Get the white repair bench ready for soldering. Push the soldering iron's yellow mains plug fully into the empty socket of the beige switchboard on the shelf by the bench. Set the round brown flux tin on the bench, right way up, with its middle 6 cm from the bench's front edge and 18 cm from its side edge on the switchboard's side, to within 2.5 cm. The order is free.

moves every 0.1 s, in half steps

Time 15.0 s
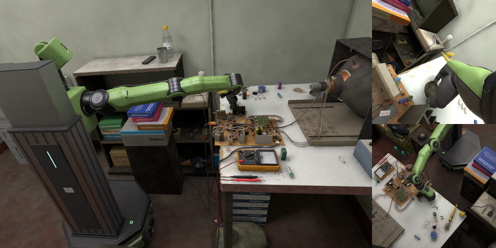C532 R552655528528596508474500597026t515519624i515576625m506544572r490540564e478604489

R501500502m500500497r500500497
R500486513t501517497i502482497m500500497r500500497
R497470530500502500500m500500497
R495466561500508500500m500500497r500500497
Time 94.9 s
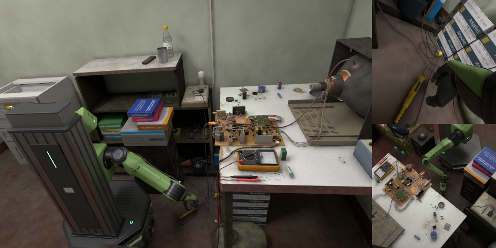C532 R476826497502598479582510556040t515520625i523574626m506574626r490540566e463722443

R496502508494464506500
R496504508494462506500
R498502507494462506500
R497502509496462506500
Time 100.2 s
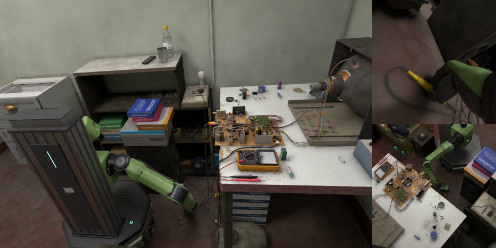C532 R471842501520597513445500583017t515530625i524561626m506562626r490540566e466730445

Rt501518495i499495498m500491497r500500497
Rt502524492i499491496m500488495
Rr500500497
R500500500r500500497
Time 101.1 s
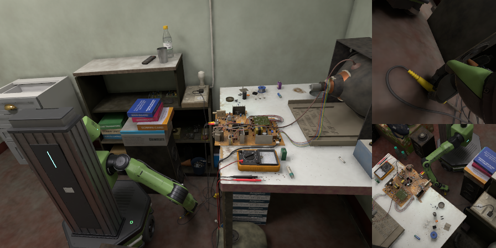C532 R471842501520597513445500583014t515532624i524561625m507561626r490540559e466730445

hold
Rt502522493i498490497r500501498
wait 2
Rr500501499
R500498500
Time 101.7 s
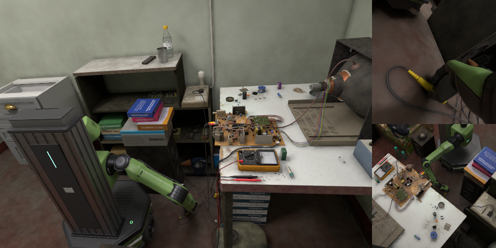C532 R471842501520597513445500583014t516532625i524561625m507561625r490542556e466730445

R500490500e500490500
R500474500e500474500
R500456500e503458503
R500444500e507446508
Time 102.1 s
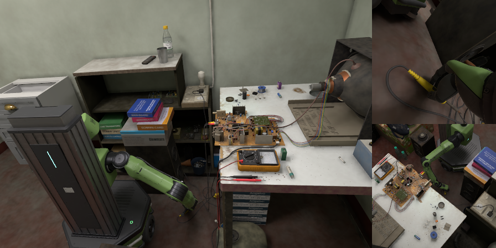C532 R471835501519597512444500583014t516533625i524561625m507561626r490543555e467725445

R499440498e508444510
R499444498e504448507
R499448498e501454502
R499448498e501454502
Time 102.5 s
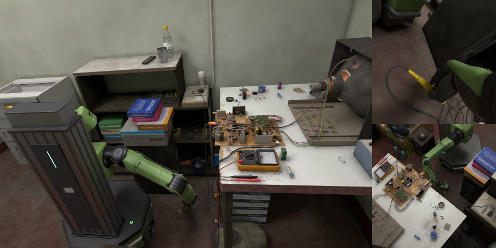C532 R471825501518598512444500583014t516533625i524561625m507561626r490543555e467714446

R499448498e500454500
R499454498e497458497
R499466498t503522492m499489496e492468490
hold
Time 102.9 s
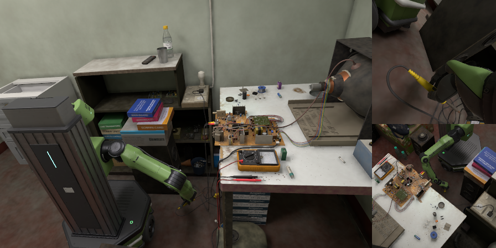C532 R471817501519597512445500583014t516533625i524561625m507562626r490543555e467705446

hold
R500502500
hold
hold
R500496500
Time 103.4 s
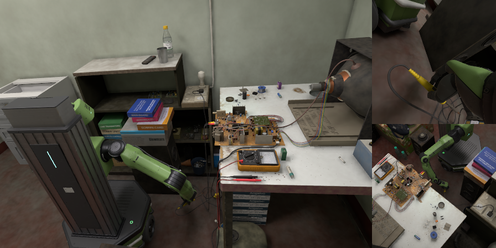C532 R471817501520597513445500583014t516533625i524562625m507561626r490543555e466705445

R500492500
R500486500e500486500
R498480501e500480500
R498472501e500472500
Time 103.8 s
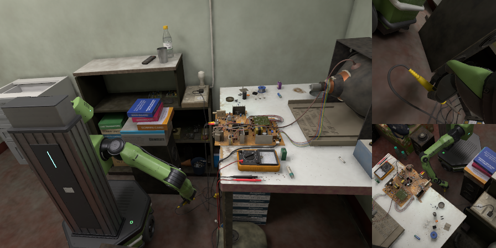C532 R471813501520597513445500583014t516533625i524562625m507561626r490543555e466702445

R500464500e500464500
R500458500e501458502
R500452500e503452503
R500446500e506448506
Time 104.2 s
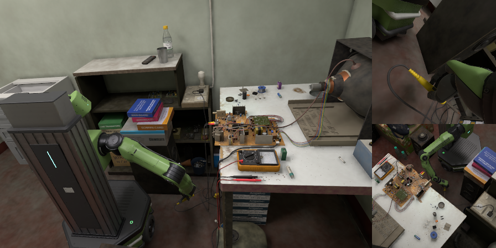C532 R471804501519597512444500583014t516533625i524562625m507561626r490543555e467694445

R500442500e507446508
R499442498e507446508
R499444498e504450505
R499448498e500454500
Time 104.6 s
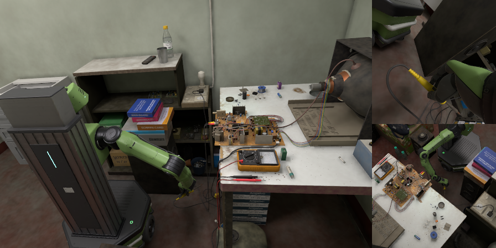C532 R471794501518598512444500583014t516533625i524562625m507561626r490543555e468683447

R499446498e500454500
R499448496e500454500
R499448496e500454500
R499448496e500454500
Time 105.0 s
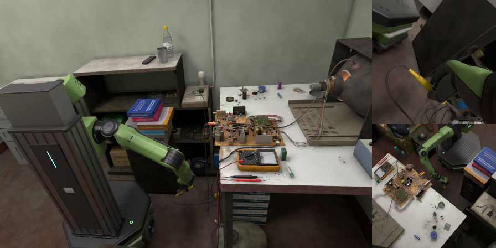C532 R471785501518598512444500583014t517533625i524562625m507561626r490543555e467673446

R499448498e501454502
R499446498e501452502
R499446498e503452503
R499446498e503452503
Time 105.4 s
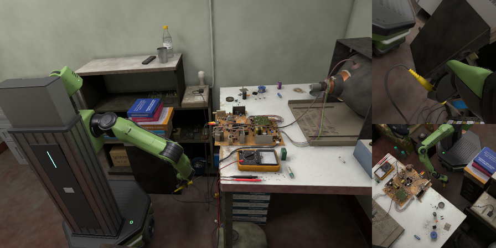C532 R471774501518598512444500583014t517533625i524562625m507561626r490543555e468663447

R499448498e500454500
R497448499e500454500
R497448499e501454502
R499446498e501452502
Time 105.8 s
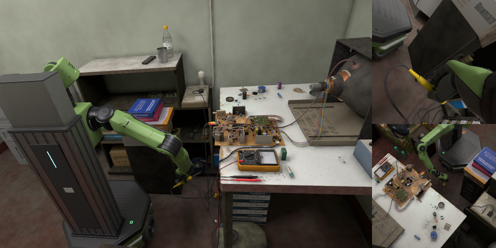C532 R471764501518598512444500583014t517533625i524562625m507561626r490543555e467653446

R499446498e503452501
R499446498e501452502
R499448498e501454502
R499448498e500454500
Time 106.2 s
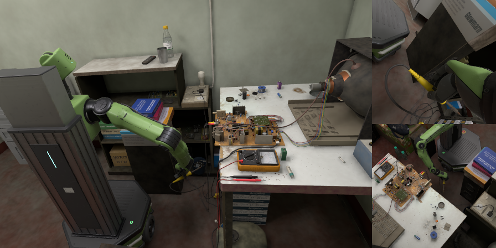C532 R471755501518598512444500583014t517533625i524562625m507561626r490543555e468643447

R499446498e501452502
R499448498t501522492i498489496e501454502
R499448498e501454502
R499448498e500454500
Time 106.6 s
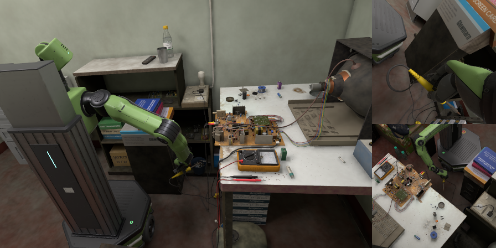C532 R471744501518598512444500583014t516532625i524561625m507561626r490543555e467633446

R497446499e503452503
R497446499e503452503
R499448498e501454502
R499448498e501454502
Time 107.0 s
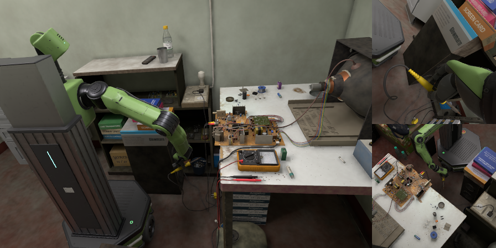C532 R471734501518598512444500583014t516532625i524561625m507561626r490543555e468623447

R499448498e500454500
R499452498e499456498
R499460498e493462492
R499468498e494470494
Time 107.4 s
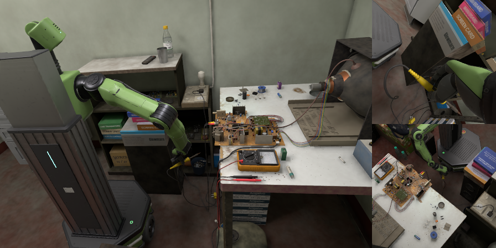C532 R471725501520597513445500583014t516532625i524561625m507561626r490543555e467614446

R498478501e497478499
R498486501e500488500
hold
hold
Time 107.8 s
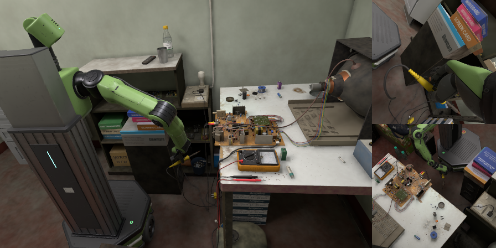C532 R471722501520597513445500583014t516532625i524561625m507561626r490543555e466611445

hold
hold
hold
hold
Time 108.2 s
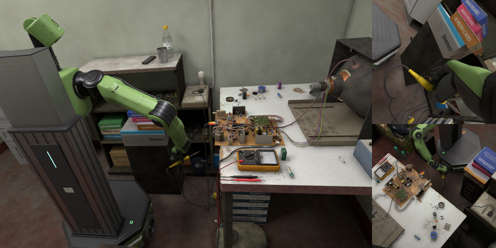C532 R471722501520597513445500583014t516532625i524561625m507561626r490543555e466611445

hold
hold
R502494520504500499500
R504490543505502496500
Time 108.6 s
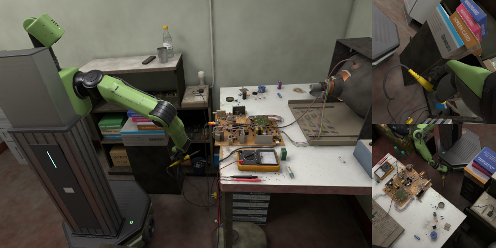C532 R471722504520597514445499583014t516532625i524561625m507561626r490543555e466611445

R504482564507502496500
R505478572509502495500
R508472577509502495500
R510466577509500495500
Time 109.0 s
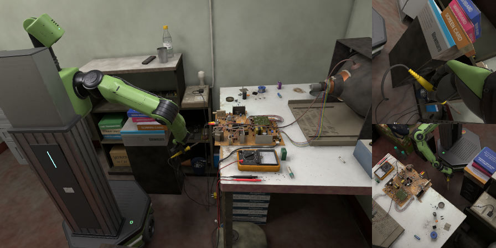C532 R473718517523595519446497584014t516532625i524561625m507561626r490543555e468611450

R512462576507500496500
R512458574505500496500
R513454572505498496500
R514452567503498497500
